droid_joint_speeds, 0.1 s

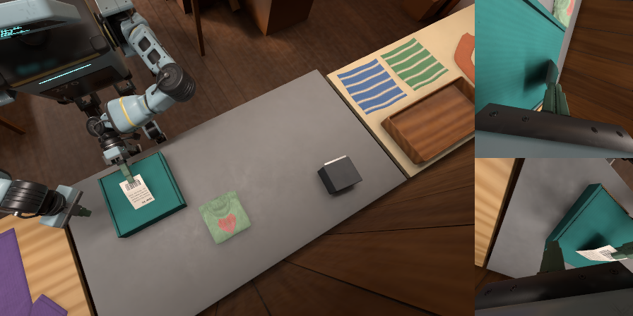R joints 142 27 -113 86 108 -71 6, 592 -139 175, 13 8 -99, -74 67 -4, 0. L joints 125 14 -112 119 23 -94 26, 540 17 138, 90 -1 -43, 43 0 90, 0. Torso joints 370. Base. Camera 895 232 956, -28 18 -94, 48 88 2

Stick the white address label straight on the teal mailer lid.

[-0.10, -0.19, 0.10, -0.14, -0.04, -0.02, -0.34, 0.99, -0.05, 0.00, -0.03, 0.03, -0.05, -0.04, 0.03, 0.96, 0.000, 0.000, 0.000, 0.00]
